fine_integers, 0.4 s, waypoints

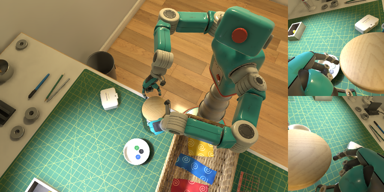R 384 58 184, -15 47 -87, 95 -19 -26, 27, tips 10 4 82, 14 58 83, 4 24 47, -6 22 45, -13 23 41. L 396 170 184, -24 -39 -89, -97 3 25, 28, tips 10 -4 82, 14 -58 83, 4 -24 48, -6 -22 45, -13 -22 41. Camera 476 458 1060, -6 -42 -91, -97 25 -5
38373,5834,18361,-20971,-16201,-2415,2735,1002,378,8214,1377,5828,8257,389,2377,4744,-637,2157,4453,-1319,2273,4091,39554,16959,18402,19070,-18690,1412,2759,998,-351,8222,1358,-5814,8260,382,-2386,4777,-623,-2205,4454,-1291,-2203,4091

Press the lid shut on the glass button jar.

38415,6618,18348,-21012,-16024,-2314,2693,939,409,8151,1374,5833,8255,388,2370,4743,-656,2138,4408,-1259,2280,4121,39679,16065,18356,18682,-18772,1300,2733,1052,-378,8230,1383,-5873,8261,384,-2393,4778,-645,-2116,4392,-1194,-2253,4117
